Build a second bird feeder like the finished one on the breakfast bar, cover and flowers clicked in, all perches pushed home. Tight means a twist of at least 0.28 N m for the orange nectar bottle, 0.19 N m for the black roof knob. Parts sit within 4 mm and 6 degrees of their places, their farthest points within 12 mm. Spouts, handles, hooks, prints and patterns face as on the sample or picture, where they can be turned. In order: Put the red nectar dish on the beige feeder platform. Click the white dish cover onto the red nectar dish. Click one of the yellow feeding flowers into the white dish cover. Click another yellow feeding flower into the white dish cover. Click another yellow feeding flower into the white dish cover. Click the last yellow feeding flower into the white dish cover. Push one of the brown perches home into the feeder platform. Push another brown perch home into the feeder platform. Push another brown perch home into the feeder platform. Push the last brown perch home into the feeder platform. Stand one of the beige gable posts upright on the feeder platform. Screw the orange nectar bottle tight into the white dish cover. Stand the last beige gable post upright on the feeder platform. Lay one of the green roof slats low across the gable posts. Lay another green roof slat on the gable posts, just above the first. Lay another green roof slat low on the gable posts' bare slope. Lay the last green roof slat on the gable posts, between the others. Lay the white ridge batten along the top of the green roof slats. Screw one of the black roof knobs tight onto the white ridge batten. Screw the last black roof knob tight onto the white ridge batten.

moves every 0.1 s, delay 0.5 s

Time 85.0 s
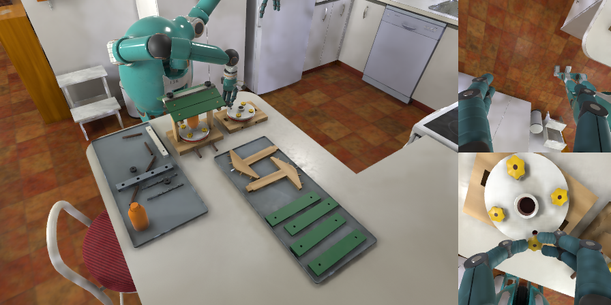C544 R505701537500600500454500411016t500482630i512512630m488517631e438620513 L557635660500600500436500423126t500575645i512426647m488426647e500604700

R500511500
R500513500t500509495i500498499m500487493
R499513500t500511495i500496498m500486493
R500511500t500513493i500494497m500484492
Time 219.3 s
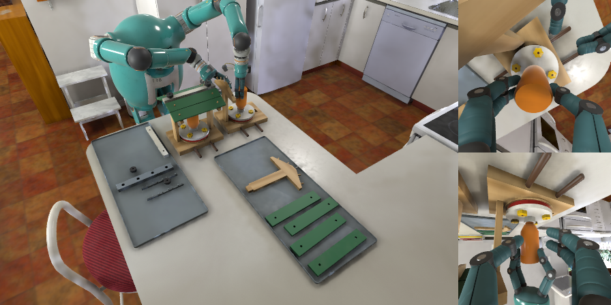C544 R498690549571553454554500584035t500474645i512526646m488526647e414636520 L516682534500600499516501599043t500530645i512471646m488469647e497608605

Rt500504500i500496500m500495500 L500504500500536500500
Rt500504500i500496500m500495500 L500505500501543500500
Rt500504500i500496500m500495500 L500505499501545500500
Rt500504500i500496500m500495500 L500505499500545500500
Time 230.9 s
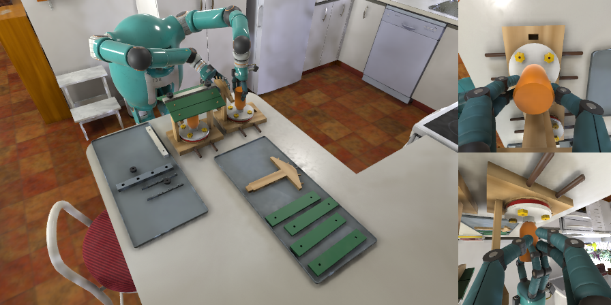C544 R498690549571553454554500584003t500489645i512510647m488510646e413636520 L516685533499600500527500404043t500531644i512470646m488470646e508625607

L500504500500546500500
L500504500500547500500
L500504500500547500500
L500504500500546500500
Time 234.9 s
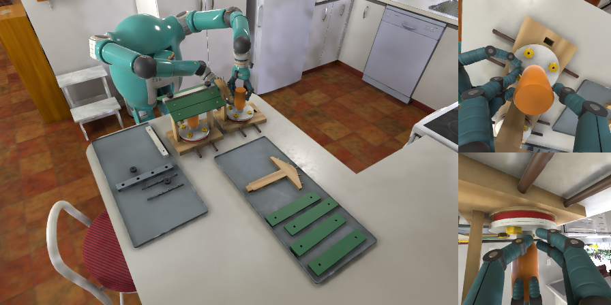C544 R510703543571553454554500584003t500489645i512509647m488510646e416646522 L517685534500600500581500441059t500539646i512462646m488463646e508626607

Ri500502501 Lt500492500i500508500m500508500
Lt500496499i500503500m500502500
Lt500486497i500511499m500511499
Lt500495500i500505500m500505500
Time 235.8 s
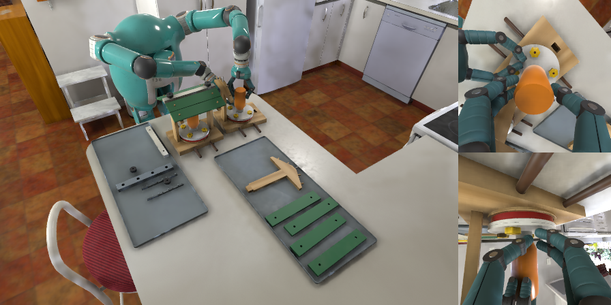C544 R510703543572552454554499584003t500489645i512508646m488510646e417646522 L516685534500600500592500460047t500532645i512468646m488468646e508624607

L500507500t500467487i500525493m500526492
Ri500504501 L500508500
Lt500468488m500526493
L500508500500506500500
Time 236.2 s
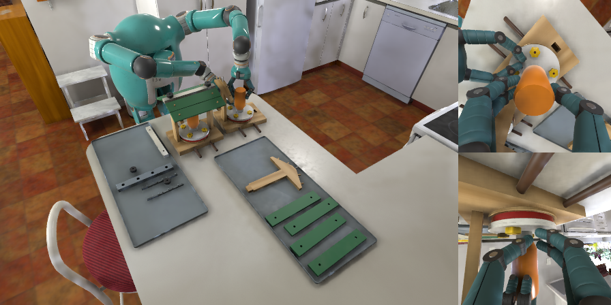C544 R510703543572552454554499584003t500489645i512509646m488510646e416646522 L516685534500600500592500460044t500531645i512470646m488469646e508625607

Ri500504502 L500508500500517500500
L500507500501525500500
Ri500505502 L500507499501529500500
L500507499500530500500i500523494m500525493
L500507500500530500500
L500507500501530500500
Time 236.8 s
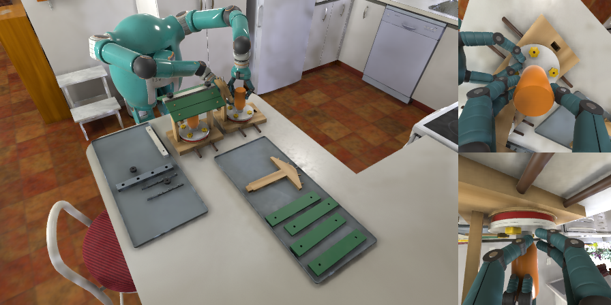C544 R510703543572552454554499584003t500489645i512509646m488510646e417646522 L516685534500600499589500455043t500530644i512470646m488469646e508625608

Ri500505503 L500507500501530499500
L500508500500530499500
Ri500505503 L500508500500530500500
L500507500500530500500
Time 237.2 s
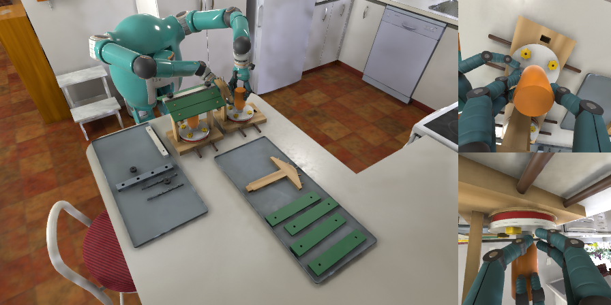C544 R510703543572552454554499584003t500489645i512509646m488510646e417646522 L516685533499600499563500422044t500530644i512470646m488469646e508626607

L500507500500530500500
L500508500501530500500
Ri500506502 L500508501501530500500
L500508501500527500500
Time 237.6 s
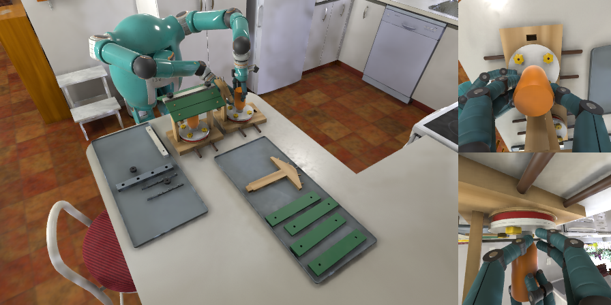C544 R509703543572552454554499584003t500489645i512509647m488510646e416646522 L516685533500600499525499403044t500530644i512470646m488469646e509628607

R501501499500500500500i500500499 L501501499500496500500
Ri500497499
Ri500497499
Ri500498499
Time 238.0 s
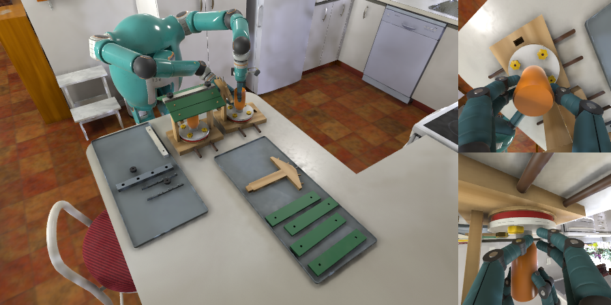C544 R510702543572552454554499584005t500489645i512512648m488510646e417646522 L516685533500600500483500401044t500530644i512470646m488469646e509629607

Ri500497499
Ri500497499
L500502500500497500500t500470489
L500502500500494500500
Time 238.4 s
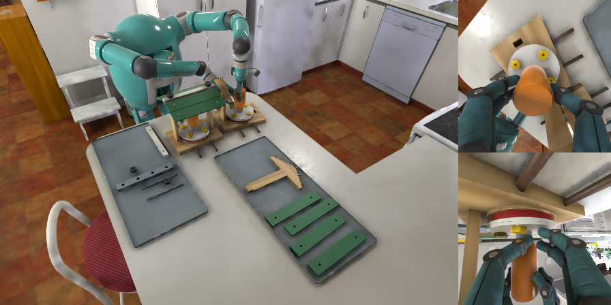C544 R510702542572552454554499584005t500489645i512513648m488510646e417647522 L516685533500600500482500402044t500530644i512470646m488469646e509629607

L500502500500492500500
L500502500500492501500
L500502499500492501500
L501502499500492500500
L501502500500494500500
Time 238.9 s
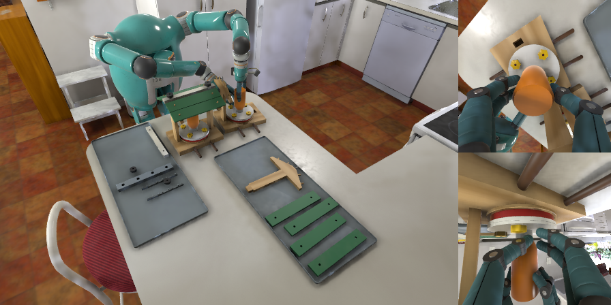C544 R510702542572552454554499584004t500489645i512510647m488510646e416646522 L516685533500600500485500401044t500530644i512470646m488469646e509629607

hold
hold
Lt500475492i500519496m500520495
L500501500t500490498i500507499m500508499
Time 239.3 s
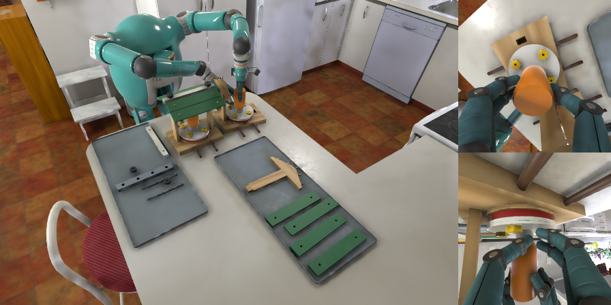C544 R510702542572552454554499584004t500489645i512510647m488510646e416646522 L516685533500600500496500400044t500530644i512470646m488469646e509629607

Lt500501500i500499500m500499500
Lt500502500i500498500m500498500
Lt500503500i500497500m500497500
Lt500503500i500496500m500496500
Lt500508500i500492500m500492500
Lm500494500
hold
Lm500499500
hold
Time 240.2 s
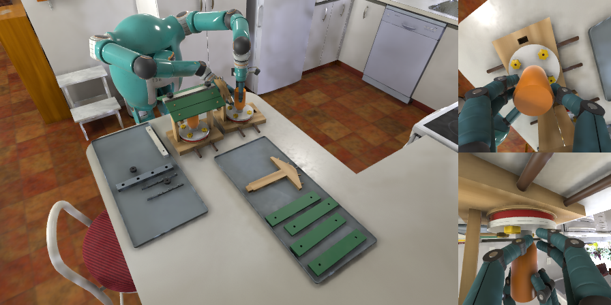C544 R510702542572552454554499584004t500489645i512510647m488510646e417646522 L516685533500600500500500400049t500533645i512468646m488466646e509629607

hold
R499500501
R497495502
R493489504 L500500500
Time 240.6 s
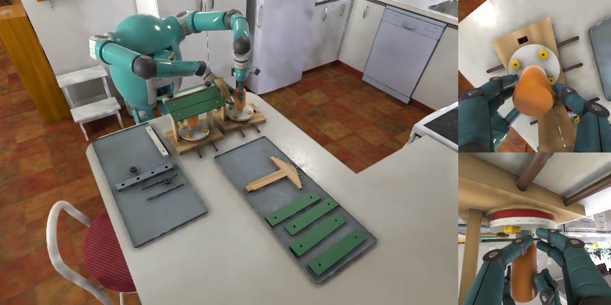C544 R510702542572552454554499584004t500489645i512510647m488510646e417646522 L516685533500600500500500400064t500541645i512460646m488460646e509629607

R486484508 L500495500
R479483512500500501500 L500488500
R469491514499499503500 L500477502
R460501516497497505500e493490494 L499467504
R456504513495492510500e489484491 L499457510500498500500
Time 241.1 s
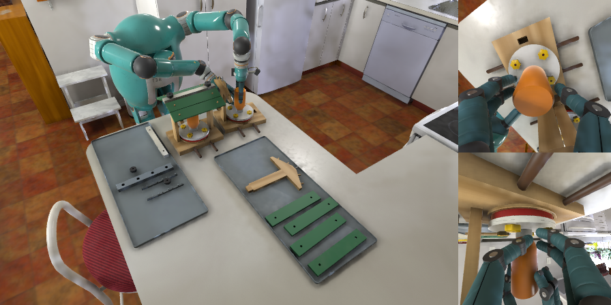C544 R509701543572552454554499584004t500489645i512510647m488510646e416646522 L516685533500600500500500400064t500541645i512460646m488460646e509629607

R456500508493487515500e483476488 L499452517500497500500
R458492503491482522500 L498450525500496500500
R460484499490478527500 L497450532500496500500
R462478496489475530500 L497455540500496500500
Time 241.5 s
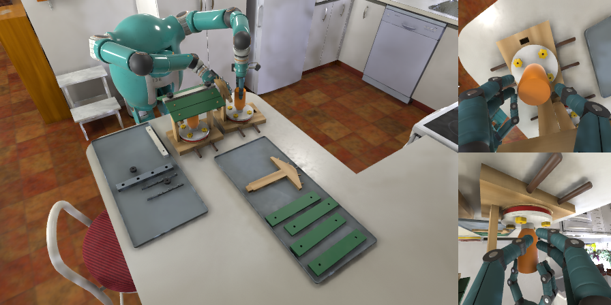C544 R498696548571553454553502585004t500489645i512510647m488510646e414641520 L516678534500600500500500400064t500541645i512460646m488460646e508626607

R462476495489474531500 L496460546501496500500
R461472494490474530500 L496465551501496500500
R460470493492474529500 L495473553501496501500e506486547
R457469491494475526500 L495487554500496501500
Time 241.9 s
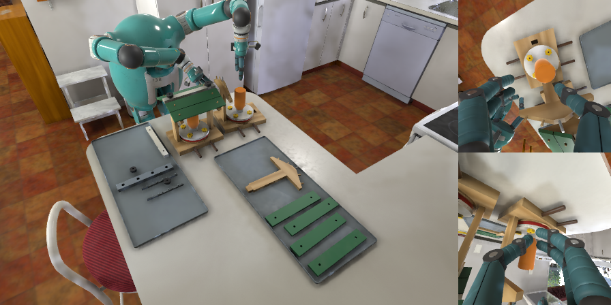C544 R480694552565566462530523593004t500489645i512510647m488510646e407631515 L515657542500600499505499400064t500541645i512460646m488460646e508617613

R454467490496475524500 L495498552500496500500
R453465487498477521500 L496505539501497500500
R455463483500479518500 L498507523501498501500
R459462474501481515500 L499506510
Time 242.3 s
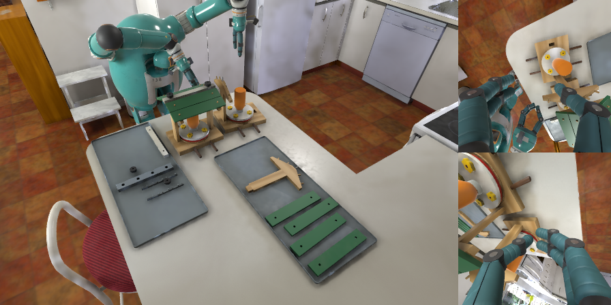C544 R462684550545585472481540590004t500489645i512510647m488510646e392612513 L514641562500600500511499401064t500541645i512460646m488460646e511608630

R466460467502483513500
R473460460503486510500e462503496
R477460454503487509500e466502498
R479464450504487508500
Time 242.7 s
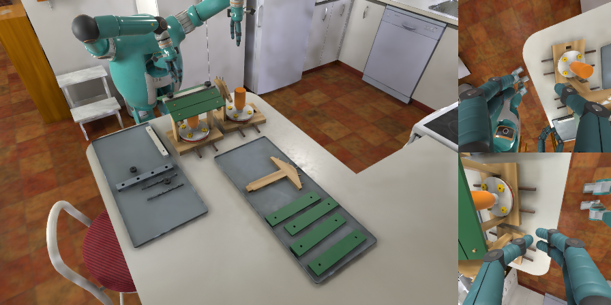C544 R442670546525595479440532574004t500489645i512510647m488510646e374603510 L512640582500600499516499401064t500541645i512460646m488460646e514607650

R479470448504487508500
R477479446505485508500
R476486447506484507500e487510496
R481494459505488505500e491508497
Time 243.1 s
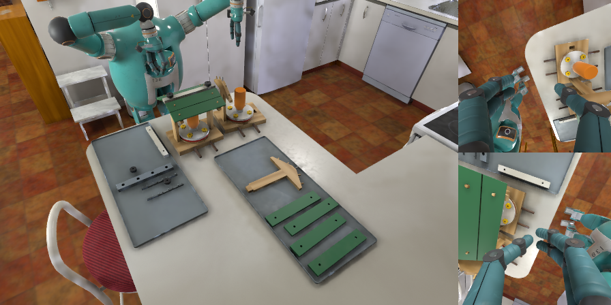C544 R428653531513598487420518557004t500489645i512510647m488510646e355603507 L512641583500600500516500401064t500541645i512460646m488460646e514608653

R488499474503492504500e496505498
R495501488501495502500
hold
hold
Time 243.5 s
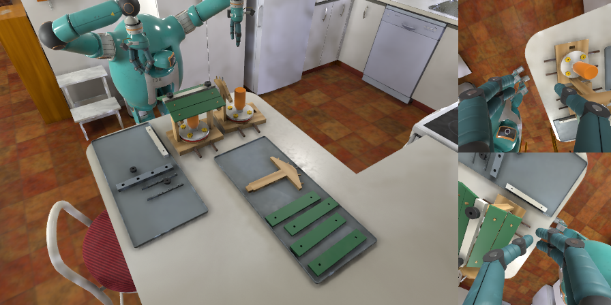C544 R417642508504600496409505540004t500489645i512510647m488510646e346607506 L512641583500600500516500401064t500541645i512460646m488460646e514608653

L500500500
R500500500
B500501499
B499502497
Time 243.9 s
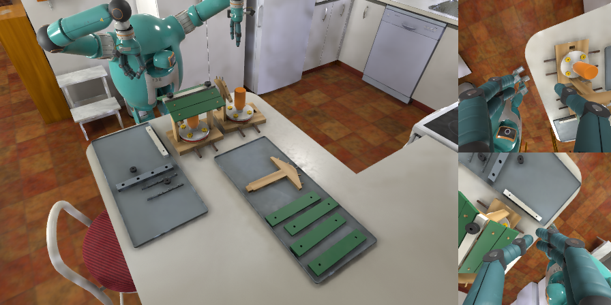C544 R413641499500600501405500530004t500489645i512510647m488510646e343609505 L512641583500600500516500401064t500541645i512460646m488460646e514608653

B498504495
B498505493
B498507491
B497509489
B496510487
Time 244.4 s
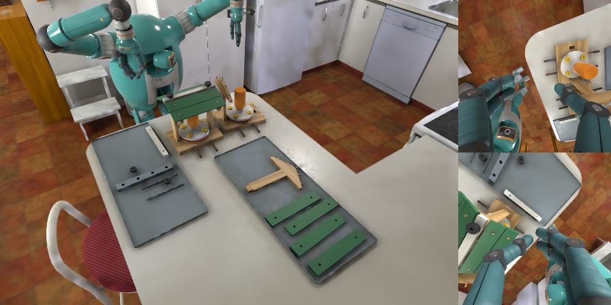C544 R412641499500600500405500530004t500489645i512510647m488510646e343609505 L512641583500600500516500401064t500541645i512460646m488460646e514608653

B495512485
B495513482
B495515480
B494516479
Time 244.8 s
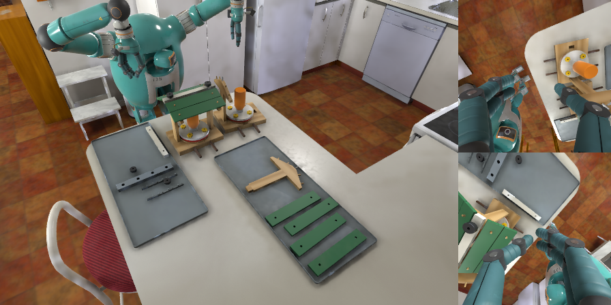C544 R411641500500600500405500532004t500489645i512510647m488510646e342609508 L512641583500600500514500401064t500541645i512460646m488460646e516608653

B493518477
B493520475
B493521473
B492523471
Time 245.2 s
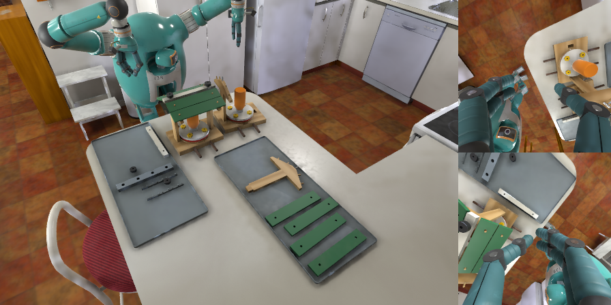C544 R408641504500600500407500536004t500489645i512510647m488510646e340609515 L513641582500600500509500400064t500541645i512460646m488460646e520608652

B492524469
B491525467
B491526466
B490527465
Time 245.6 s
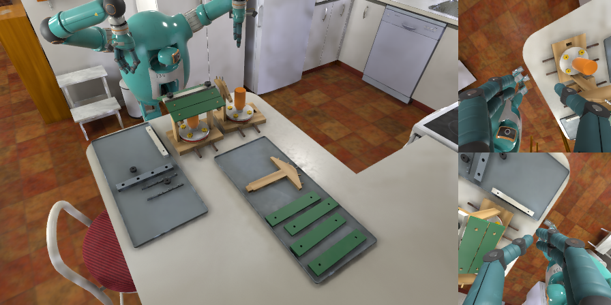C544 R404641511500600500409500542004t500489645i512510647m488510646e337609526 L514641581500600500503500400064t500541645i512460646m488460646e526608650

B490529463
B490530461
B489532459
B489533458
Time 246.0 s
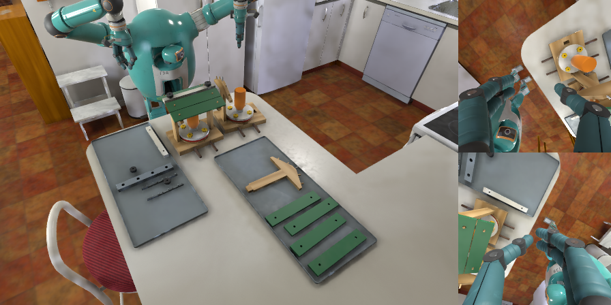C544 R400641519500600500414500551004t500489645i512510647m488510646e334609541 L515641579500600500493500400064t500541645i512460646m488460646e534608647

B489534456
B488534456
B488535455
B488536453
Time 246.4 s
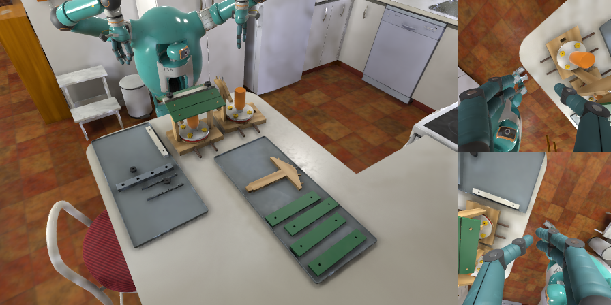C544 R395641530500600500420500560004t500489645i512510647m488510646e332609559 L517641577500600500482500402064t500541645i512460646m488460646e543608642

B488537452
B487538451
B487539450
B487539450
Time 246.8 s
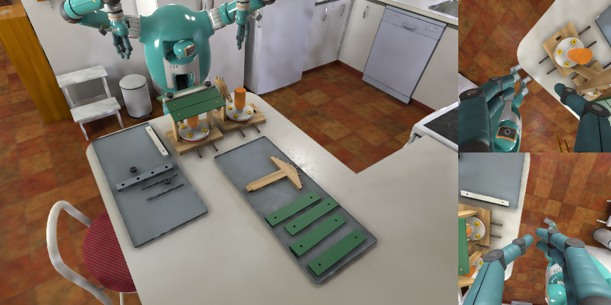C544 R392641544500600500428500570004t500489645i512510647m488510646e333609580 L518641574500600500470500405064t500541645i512460646m488460646e552608635

B487539449
B487540448
B487541448
B486541447
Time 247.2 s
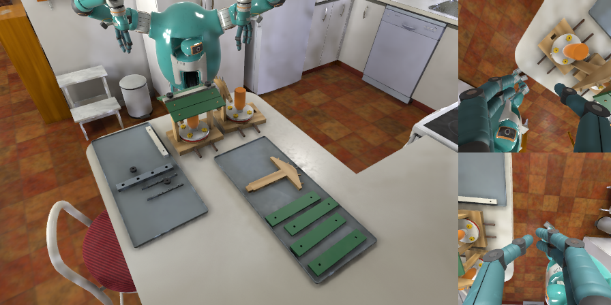C544 R390641559500600500439500579004t500489645i512510647m488510646e337609603 L519641571500600500456500410064t500541645i512460646m488460646e562608627

B486542446
B486542446
B486542446
B486542446
